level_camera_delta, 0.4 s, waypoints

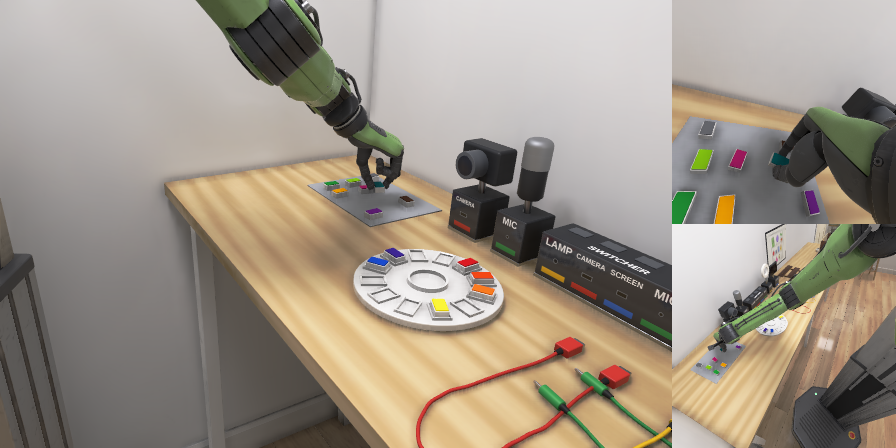R 97 350 988, 4 99 17, 99 -6 10, 6, tips 15 30 124, 16 59 125, 7 44 68, -10 40 60. Base. Camera 1245, 1 41 91, 100 -3 0

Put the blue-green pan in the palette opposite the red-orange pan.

R510480470507468494494t501513496i502487496m500500496r500501497 B500500499
